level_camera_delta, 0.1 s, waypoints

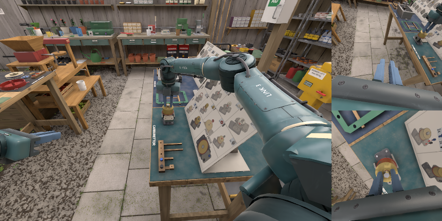R 13 408 587, 0 100 0, 98 0 -19, 21. L -355 320 290, 22 57 79, 96 0 -27, 12. Base. Camera 513, 0 61 79, 100 0 0

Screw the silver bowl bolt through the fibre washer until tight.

R500500500500401500500 L500500500500500499500 B500500500
